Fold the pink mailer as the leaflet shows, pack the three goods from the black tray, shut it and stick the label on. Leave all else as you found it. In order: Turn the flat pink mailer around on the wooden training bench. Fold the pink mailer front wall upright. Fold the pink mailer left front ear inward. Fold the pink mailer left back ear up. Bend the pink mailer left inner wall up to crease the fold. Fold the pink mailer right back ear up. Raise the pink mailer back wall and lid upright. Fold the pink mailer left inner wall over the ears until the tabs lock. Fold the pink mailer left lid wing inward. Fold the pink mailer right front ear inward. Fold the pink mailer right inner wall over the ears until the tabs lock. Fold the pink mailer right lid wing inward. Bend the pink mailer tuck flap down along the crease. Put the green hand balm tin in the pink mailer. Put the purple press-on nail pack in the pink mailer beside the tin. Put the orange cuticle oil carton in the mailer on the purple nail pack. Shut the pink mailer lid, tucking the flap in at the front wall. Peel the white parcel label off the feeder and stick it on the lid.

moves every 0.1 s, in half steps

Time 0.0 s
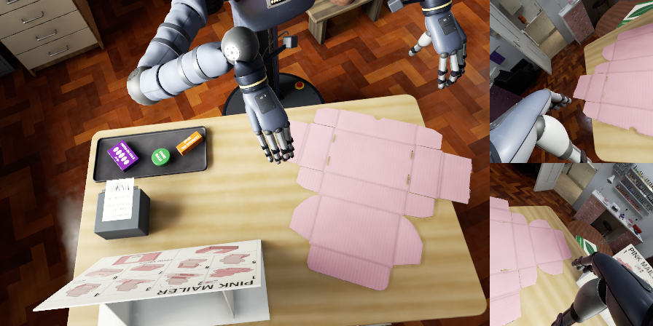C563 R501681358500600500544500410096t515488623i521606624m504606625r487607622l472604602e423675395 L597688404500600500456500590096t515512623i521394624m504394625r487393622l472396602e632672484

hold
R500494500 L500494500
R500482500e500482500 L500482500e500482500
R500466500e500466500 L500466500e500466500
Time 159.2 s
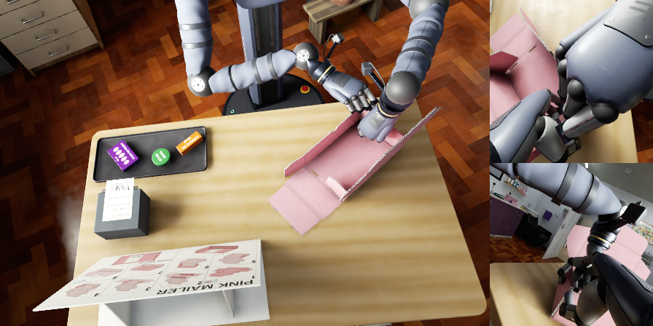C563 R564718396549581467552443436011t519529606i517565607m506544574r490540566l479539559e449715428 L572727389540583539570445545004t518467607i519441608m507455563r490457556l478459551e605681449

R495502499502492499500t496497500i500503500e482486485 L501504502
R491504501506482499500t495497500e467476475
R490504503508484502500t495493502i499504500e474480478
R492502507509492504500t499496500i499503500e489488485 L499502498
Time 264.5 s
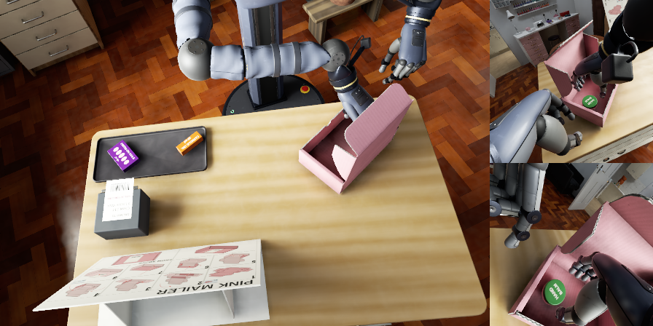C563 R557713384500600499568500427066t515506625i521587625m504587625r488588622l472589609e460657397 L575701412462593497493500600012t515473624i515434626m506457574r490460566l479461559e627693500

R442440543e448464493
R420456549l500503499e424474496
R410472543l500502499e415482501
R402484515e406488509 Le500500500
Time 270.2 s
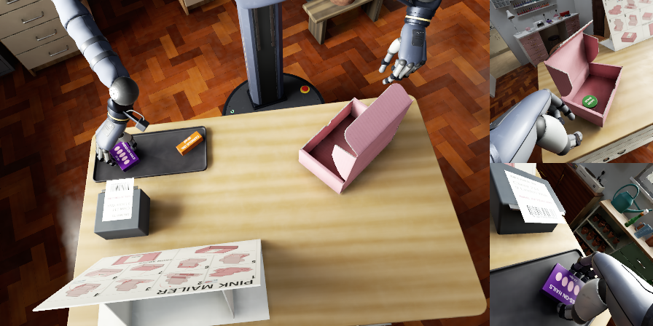C563 R388730378500600500423500436052t516513624i521580626m504581625r487580622l472577609e370649459 L575701412462593497493500600012t515473624i515434626m506457574r490460566l479461559e627693500

Rt499517498i500490499m500495500
Rt499516498
R500496500t499515498i500491499m500496499
R500484500t499514498i500492499r501497499
R502468499t499513498
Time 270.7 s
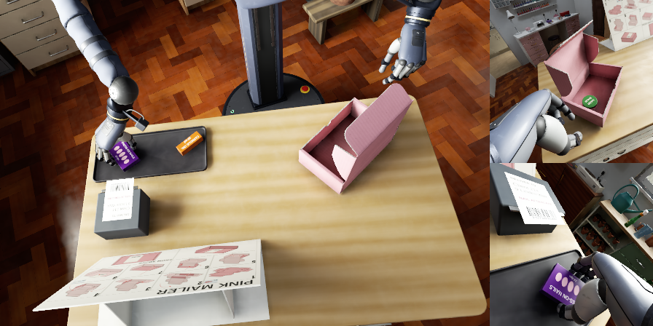C563 R388729378500600500423500436053t515513624i521580626m504581625r487580622l472577609e370649459 L575701411462593497493500600012t515473624i515434626m506457574r490460566l479461559e627693500

R509440499501498497500t499512499m500497500r500498500
R521418500502492499500t499513499i499493500
R547420501500478500500t500515498i499493499e496502516
R573434502500466500500e497504506
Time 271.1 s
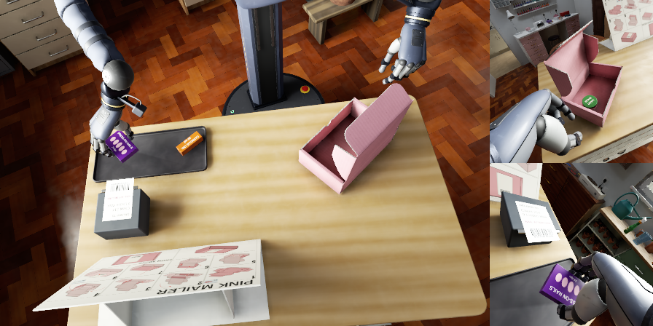C563 R393714378500600500428500430053t515512624i521580626m504581626r487580622l472577609e369648463 L575701412462593497493500600012t515473624i515434626m506457574r490460566l479461559e627693500

R589452502500462500500e501502490
R596468498500460500500e505500476
R599484500500460500500e508502465
R604494500500462500500
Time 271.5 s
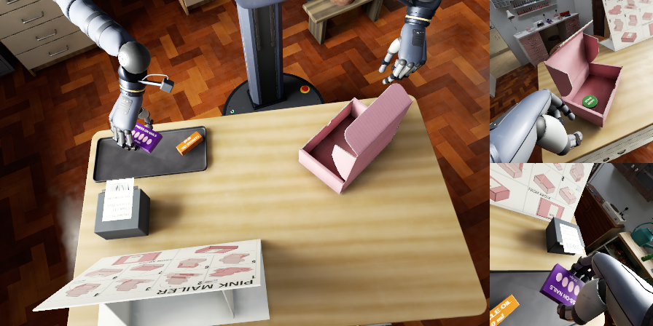C563 R414706378500600500452500412053t515513624i521581625m504581626r487581622l472577609e370649459 L575701412462593497493500600012t515473624i515434626m506457574r490460566l479461559e627693500

R604498500501464497500
R605498501501462497500
R605498501500462500500
R605498501500462500500
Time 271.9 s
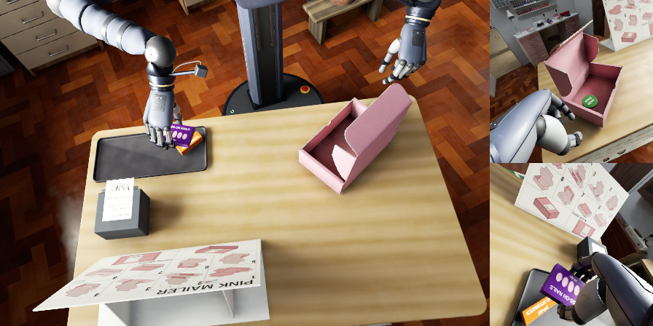C563 R437706378500600500479500402053t515513624i521581625m504581626r487581622l472577609e374650447 L575701412462593497493500600012t515473624i515434626m506457574r490460566l479461559e627693500

R604496500499462498500e529500435
R604496500499462498500e535496433
R604496500500462500500
R605498501500462500500
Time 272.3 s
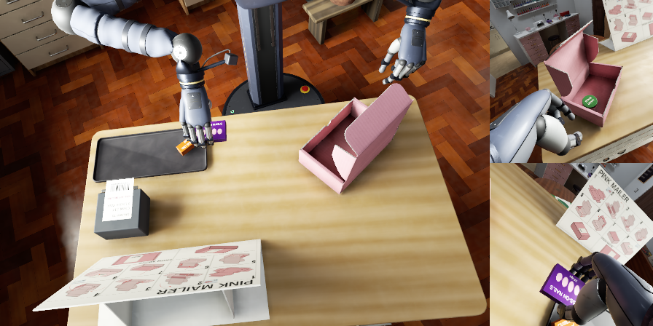C563 R460705378500600500508500400053t515513624i521581625m504581626r487581622l472577609e382650432 L575701412462593497493500600012t515473624i515434626m506457574r490460566l479461559e627693500

R605498501501464497500
R604498500501464497500
R604496500500462500500e559496438
R603496502500462500500e565492441
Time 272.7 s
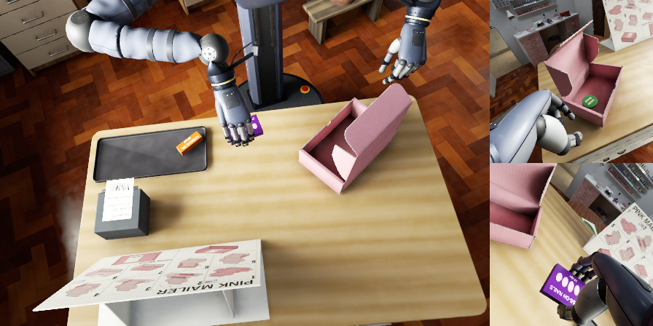C563 R483704378500600500536500407053t515513624i521581625m504581626r487581622l472577609e394650417 L575701412462593497493500600012t515473624i515434626m506457574r490460566l479461559e627693500

R605496501499462498500
R605496501499462498500
R602498501499462498500
R595498500499466498500
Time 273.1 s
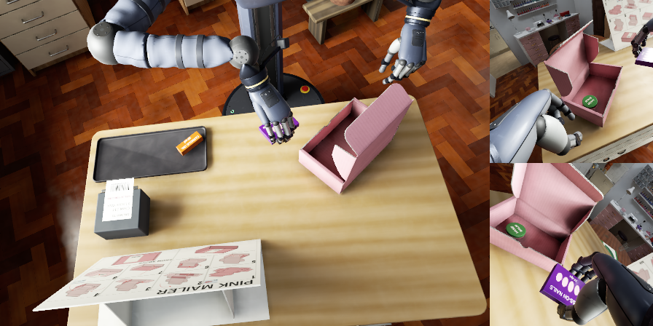C563 R506704378500600500562500421053t515513624i521581625m504581626r487581622l472577609e410650406 L575701412462593497493500600012t515473624i515434626m506457574r490460566l479461559e627693500

R560498500499480498500
hold
R498498501
hold
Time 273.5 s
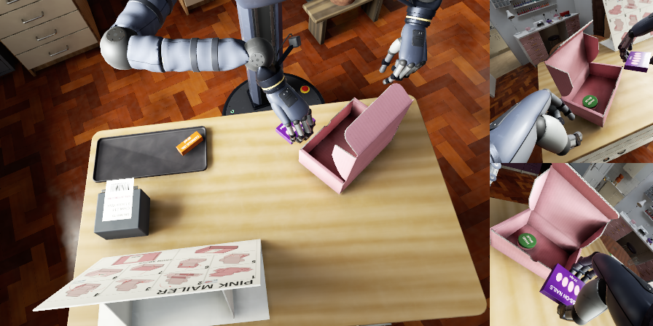C563 R514704378500600500568500427053t515513624i521581625m504581626r487581622l472577609e416650403 L575701412462593497493500600012t515473624i515434626m506457574r490460566l479461559e627693500

R498500501500500500500
hold
R521504500e520492491
R555508498
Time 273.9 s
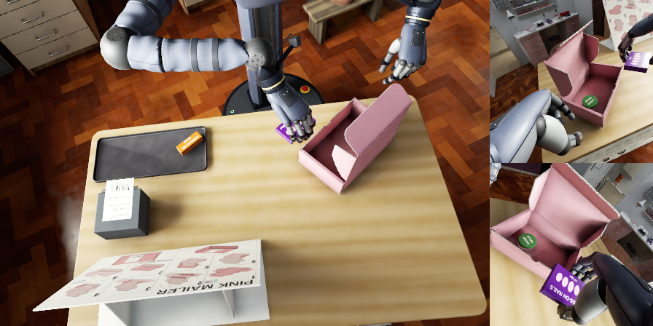C563 R515704378500600500568500427053t515513624i521581625m504581626r487581622l472577609e417650402 L575701412462593497493500600012t515473624i515434626m506457574r490460566l479461559e627693500

R581512497
R589514494
R584516481
R573520462
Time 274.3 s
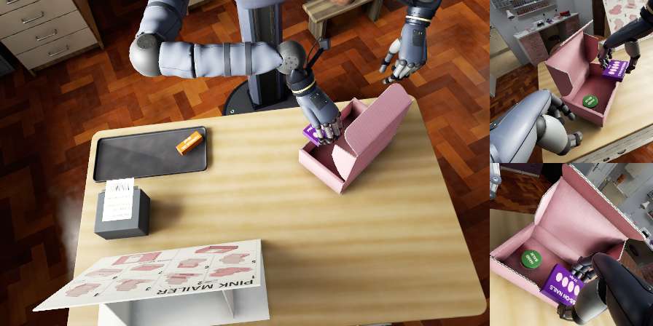C563 R534707376500600500568500427053t515513624i521581625m504581626r487581622l472577609e436652397 L576701411462593497493500600012t515473624i515434626m506457574r490460566l479461559e627693500

R556534458500500500500
R536556467e543526498
R518576480e524534502
R507584492e512542505
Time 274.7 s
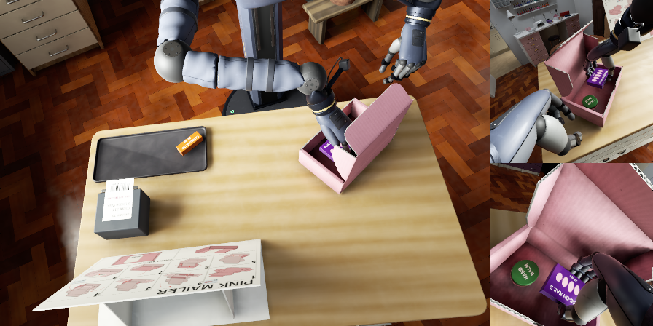C563 R543718369500600501568501427053t515513624i521581625m504581626r487581622l472577609e446658396 L575701411462593497493500600012t515473624i515434626m506457574r490460566l479461559e627693500

R499576498
R498550501
R498526501
R498510501
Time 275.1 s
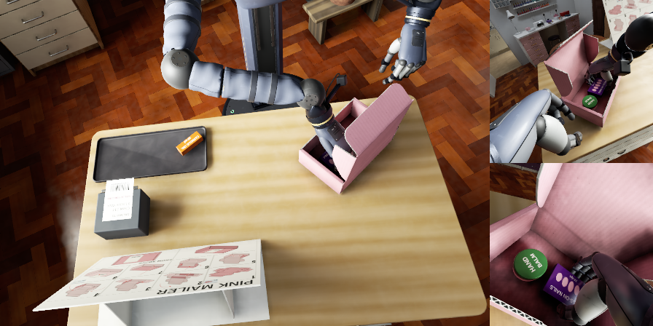C563 R543730369500600501568500427053t515513624i521581625m504581626r487581622l472577609e448665397 L575701411462593497493500600012t515473624i515434626m506457574r490460566l479461559e627693500

Rt500507500i500496500m500498500r500498500
Rt500501500i500500501m500500501r500500501
Rt500498500i500502500m500502500r500502500l500502500 L500500500
Rt500498500i500503500m500503500r500503500l500503500
Rt500497500i500504500m500505500r500504499l500505500
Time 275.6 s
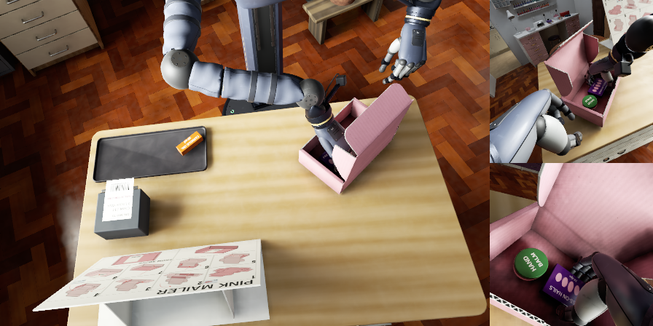C563 R543730369500600500568500427058t515510624i521583626m504582625r487583622l472579609e447665397 L575701412462593497493500600012t515473624i515434626m506457574r490460566l479461559e627693500

Rt500495500i500505500m500506500r500505500l500510500
Rt500496500i500503500m500506500l501506500
Rt500498500m500506500r500502500l501503500
Rl500502500
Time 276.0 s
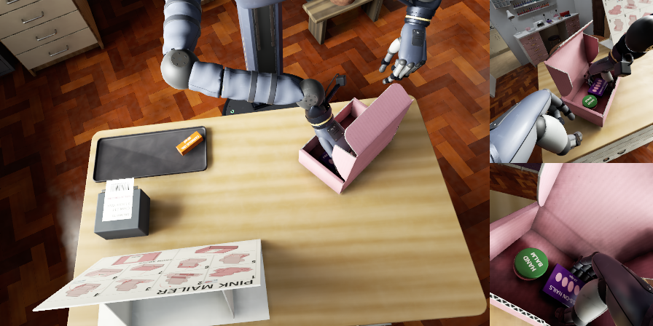C563 R543731369500600500568500427066t515506624i521587626m504587625r487587622l473586609e447665397 L575701412462593497493500600012t515473624i515434626m506457574r490460566l479461559e627693500

Rm501503500l500503500
hold
hold
R500468500
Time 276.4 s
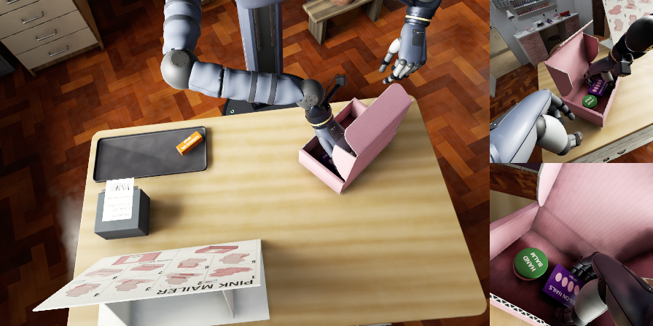C563 R543730369500600500568500427067t515506624i521587626m505589625r487587622l473589609e447665397 L575701412462593497493500600012t515473624i515434626m506457574r490460566l479461559e627693500

R500434500
R498418501m500498500e492452493
R494422506t500504500i500497500m499496500r501496500l500498500e488454495
R471430522t500505500i500491500m499489500l500491500e465462500
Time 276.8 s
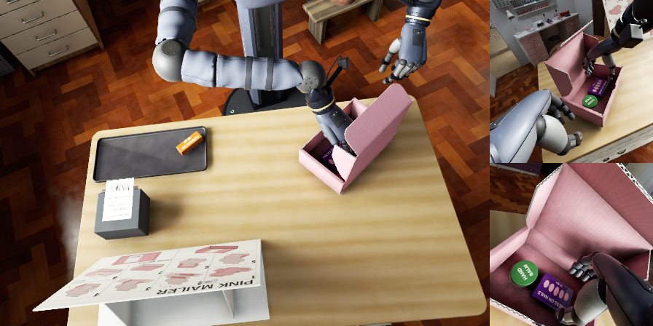C563 R542713370500600500568500427063t515508624i521585626m504587625r487585622l473587610e445656396 L575701412462592497493500600012t515473624i515434626m506457574r490460566l479461559e627693500

R444442539i500496500m500494500r500495500l500494500e442464504
R426456548t500504500i500496500m500495500r500495500
R415472545t500504500i500497500m500497500r500495500l500499500
R407484519t500504500
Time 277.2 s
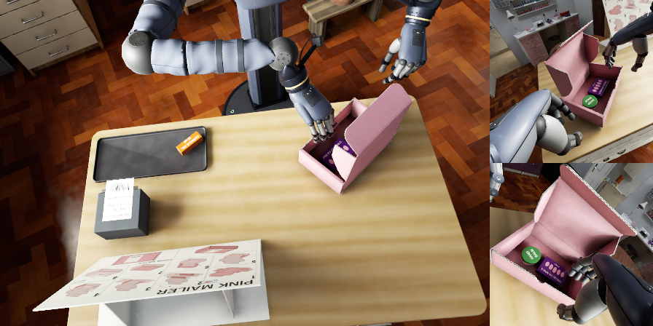C563 R525705379500600500568500427051t515513624i521579626m504579625r488579622l473581610e429651398 L575701412462593497493500600012t515473624i515434626m506457574r490460566l479461559e628693500

R403492492t500502500i500499500m500499500
R402496483t501509499i500495499m500497499e407492538
R400498487t500503500i500498500m500499500e414490543
R400502498t500501500i501500500
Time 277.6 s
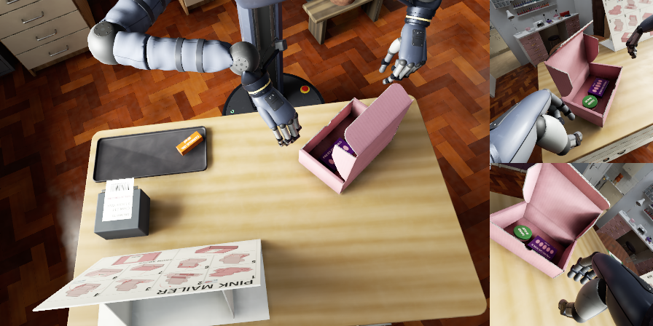C563 R503704376500600500568500427043t515519624i521576625m504577625r488578622l473581610e409649407 L575701411462592497493500600012t515473624i515434626m506457574r490460566l479461559e627693500

R399506510501502502500t500497500i500502500
R399506513i500502500
R399506513500502500500
R400506512
